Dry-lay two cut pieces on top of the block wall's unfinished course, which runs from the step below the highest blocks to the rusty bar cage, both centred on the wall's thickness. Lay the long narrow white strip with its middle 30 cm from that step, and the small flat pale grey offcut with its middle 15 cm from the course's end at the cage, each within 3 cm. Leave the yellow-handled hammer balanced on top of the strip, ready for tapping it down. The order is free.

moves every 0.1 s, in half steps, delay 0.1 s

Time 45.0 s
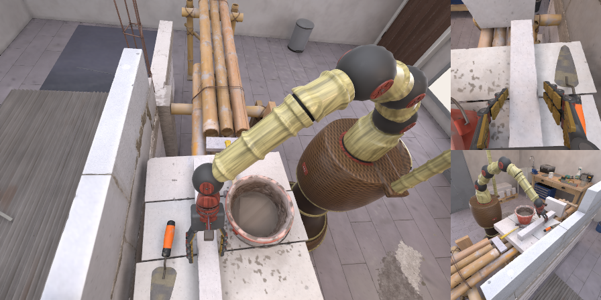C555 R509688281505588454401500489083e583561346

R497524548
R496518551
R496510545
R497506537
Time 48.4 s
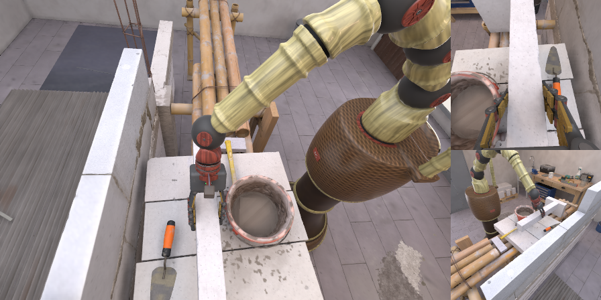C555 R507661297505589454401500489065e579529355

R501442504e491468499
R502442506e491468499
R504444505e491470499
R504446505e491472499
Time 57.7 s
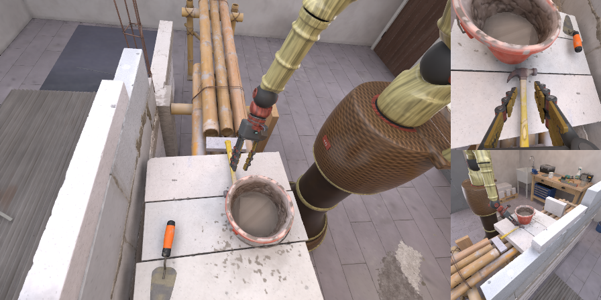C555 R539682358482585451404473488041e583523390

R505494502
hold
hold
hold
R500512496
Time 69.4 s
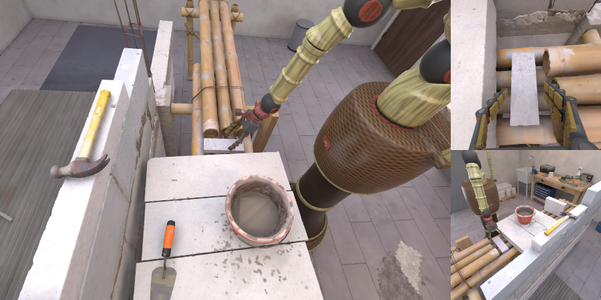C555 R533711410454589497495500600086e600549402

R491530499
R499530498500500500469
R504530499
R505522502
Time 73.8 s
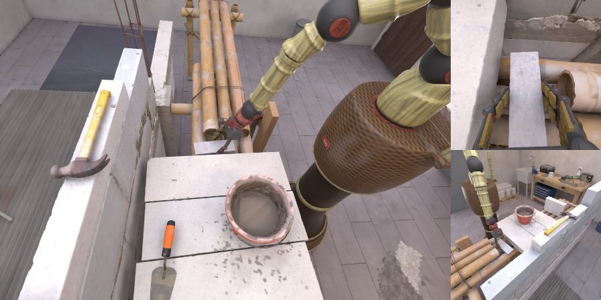C555 R517719404454589491481500598072e586560402

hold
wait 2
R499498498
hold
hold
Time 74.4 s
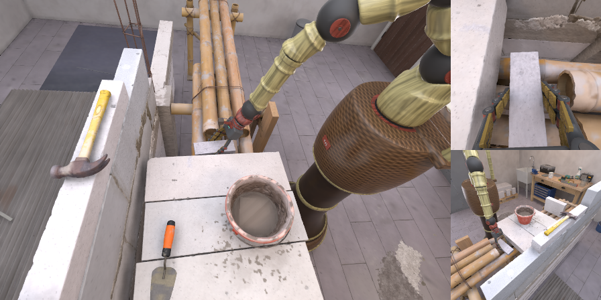C555 R517719404454589491481500598071e586560402

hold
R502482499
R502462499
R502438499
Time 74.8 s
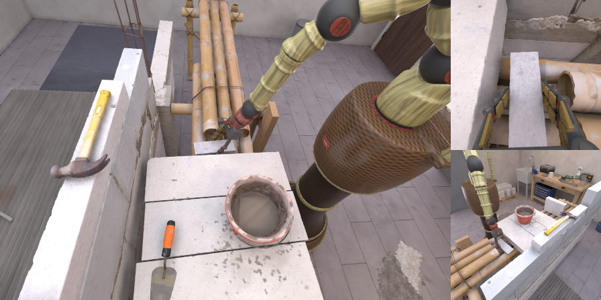C555 R516717404454589491481500598071e586559402

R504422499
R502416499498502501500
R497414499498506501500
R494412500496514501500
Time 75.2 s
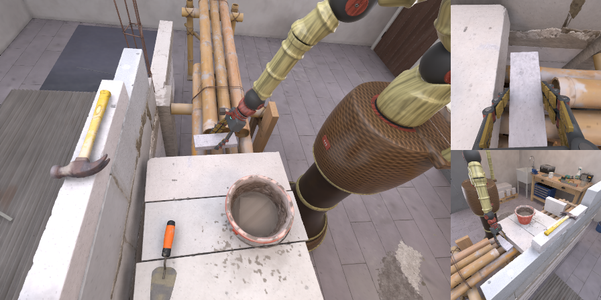C555 R517702404454588492482500598071e589546401

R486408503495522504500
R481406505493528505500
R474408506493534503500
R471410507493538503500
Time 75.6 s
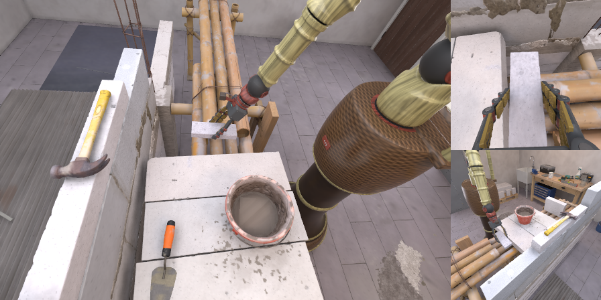C555 R513684405451587497499504600071e594532399

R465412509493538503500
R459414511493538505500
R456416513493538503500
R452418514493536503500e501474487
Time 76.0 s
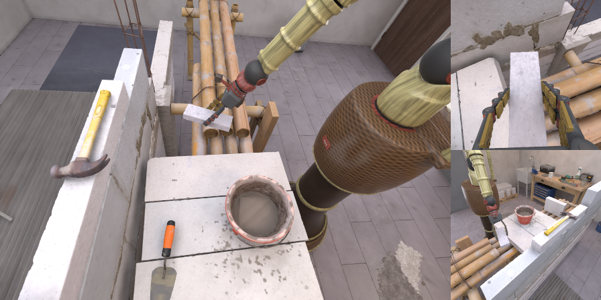C555 R505667407449586506527509596071e599521394

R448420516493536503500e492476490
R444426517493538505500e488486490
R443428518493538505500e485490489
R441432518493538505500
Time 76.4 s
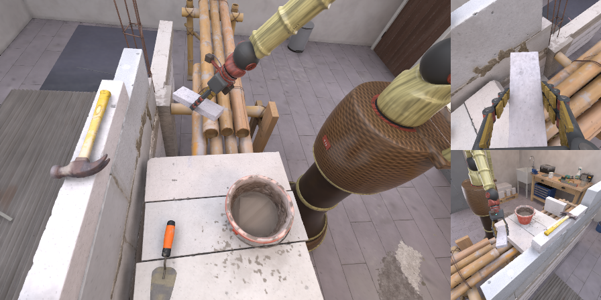C555 R494651411451586515552515584071e600515392

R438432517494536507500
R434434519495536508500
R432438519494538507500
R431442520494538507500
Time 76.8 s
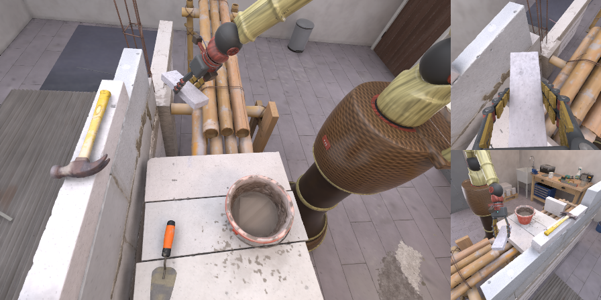C555 R480639415453585524572521566071e597515390

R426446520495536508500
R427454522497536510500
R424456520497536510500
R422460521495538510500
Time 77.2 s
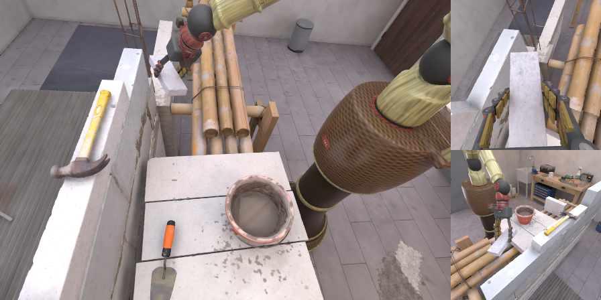C555 R464629420458584534586526543071e588520389

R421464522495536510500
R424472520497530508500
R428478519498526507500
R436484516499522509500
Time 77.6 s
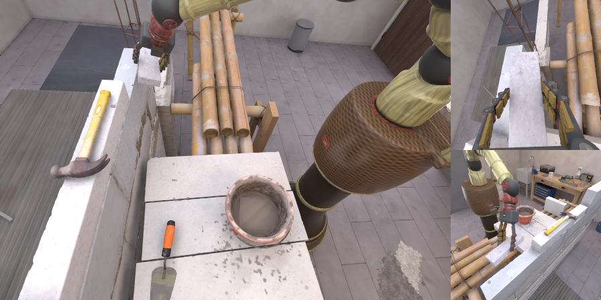C555 R447623424463583541593531520071e575531389

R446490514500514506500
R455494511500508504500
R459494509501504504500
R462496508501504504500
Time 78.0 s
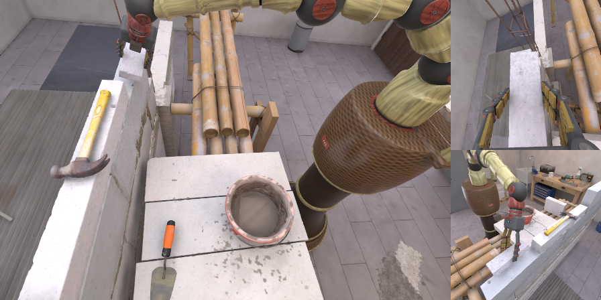C555 R434622427465583544594534510071e564545390

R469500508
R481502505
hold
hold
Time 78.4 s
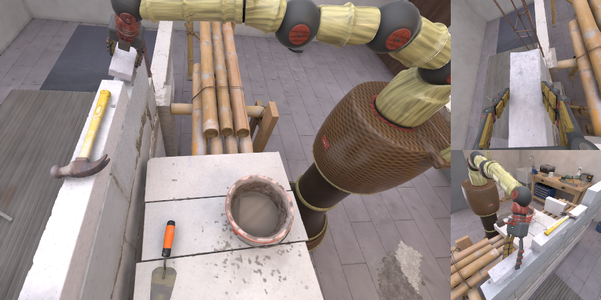C555 R426624429466583545594534509071e557561391

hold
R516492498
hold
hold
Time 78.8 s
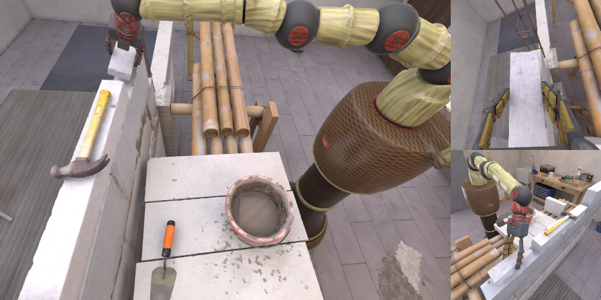C555 R426623429465582545593535509071e557562391

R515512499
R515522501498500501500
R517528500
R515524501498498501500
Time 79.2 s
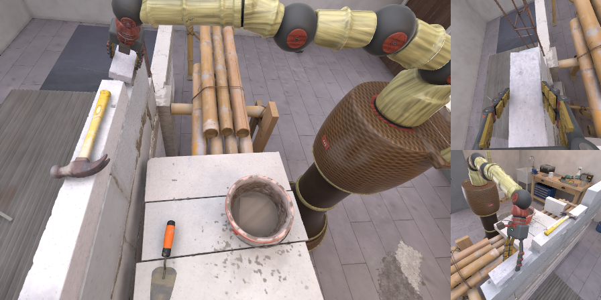C555 R426627429465583544593535508071e557563391

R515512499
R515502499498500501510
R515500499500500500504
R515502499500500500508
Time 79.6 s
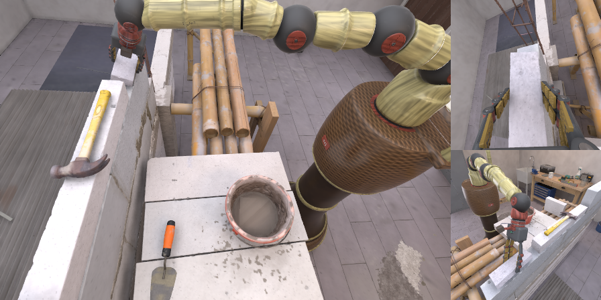C555 R426630429465583543593535508071e557565392

hold
R515502499501500502500
R514498497
R514498497501500502514
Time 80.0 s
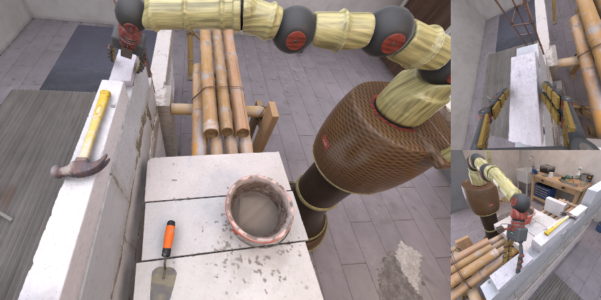C555 R426630429465583543593535509079e556565392

hold
R512496498
hold
hold
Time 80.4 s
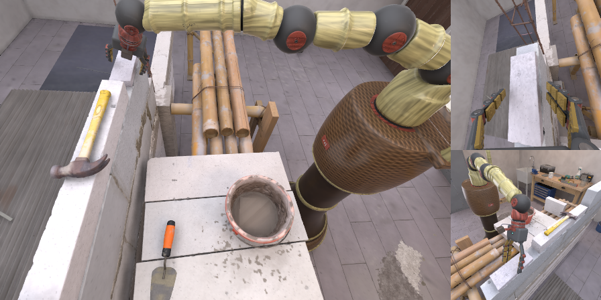C555 R426631429465583544593535509095e557565391

hold
hold
hold
R520484497
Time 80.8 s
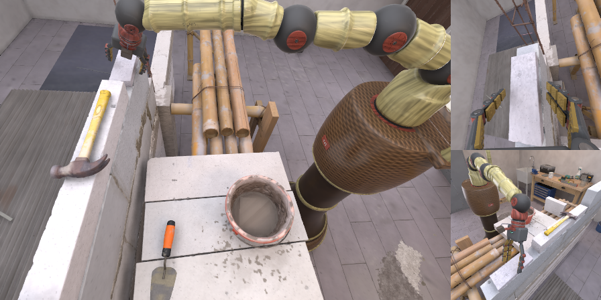C555 R426631429465583544593535509095e557565392

R525470493500500500537
R530448489
R537440486
R546436485
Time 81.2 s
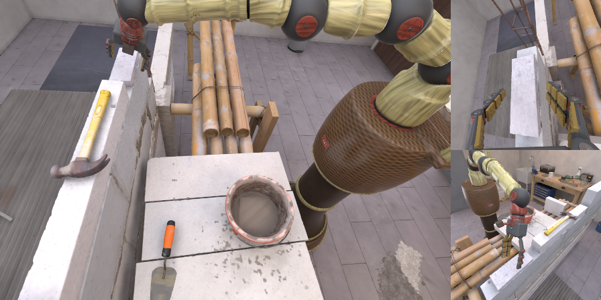C555 R430624428464583544593535509095e559556391

R558442484
R572454485
R579462487
R579470489
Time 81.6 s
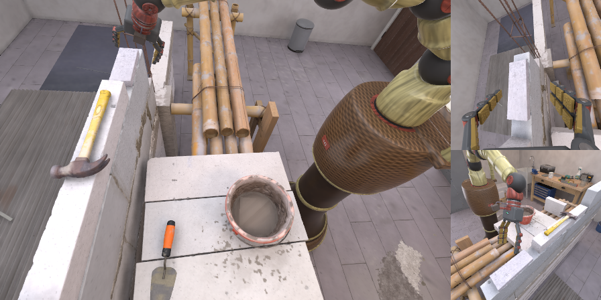C555 R442614425464582544593536509114e569535389

R571476490
R553482493
R535488495
R516494498
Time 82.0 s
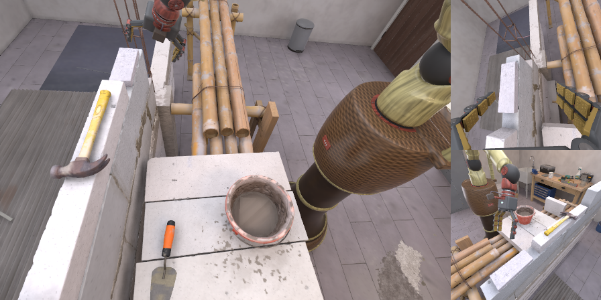C555 R455609422464582544593536509132e580521388

hold
hold
hold
hold
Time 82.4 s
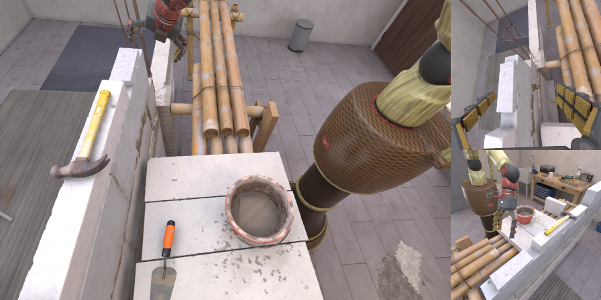C555 R455610422465583544593535509132e581520387

hold
R505494502
R505494502
hold
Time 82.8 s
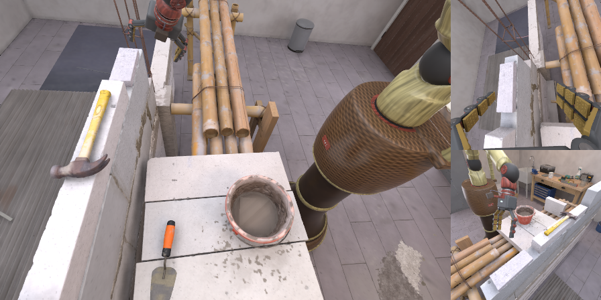C555 R456609423465583544593535509132e582519387

hold
hold
hold
hold
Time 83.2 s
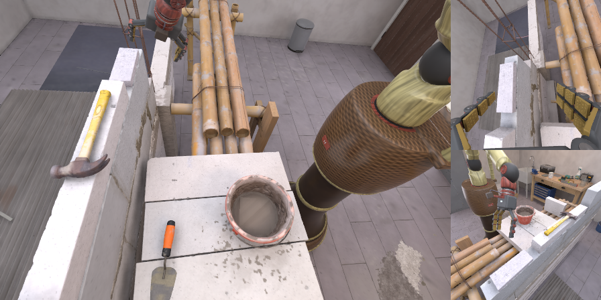C555 R456609423465583544593535509132e582519387

hold
R504496500
hold
hold
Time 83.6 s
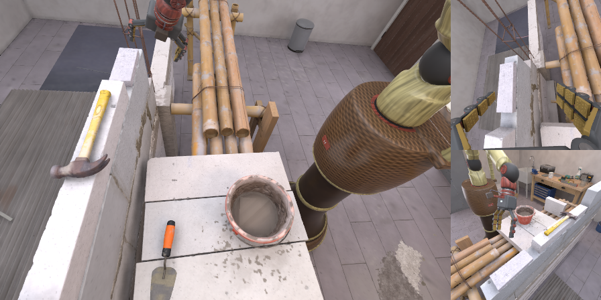C555 R456609423465583544593535509132e582519387

done
